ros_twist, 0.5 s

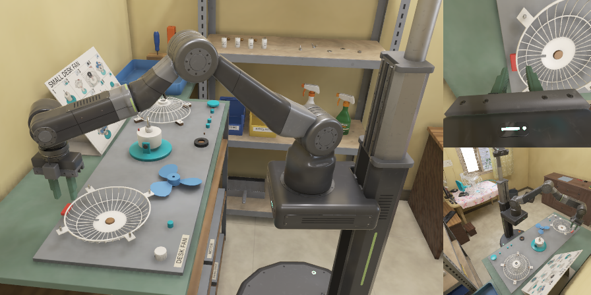R 738 164 946, -1 0 -100, -99 11 1, 34. Base. Camera 338 989 1578, -1 -86 -51, -100 0 1

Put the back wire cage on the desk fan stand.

twist: {linear: {x: 0.009, y: -0.006, z: -0.005}, angular: {x: 0.00, y: 0.00, z: 0.00}}
gripper: {position: 0.033}
cmd_vel: {linear: {x: 0.000, y: 0.000}, angular: {z: 0.000}}
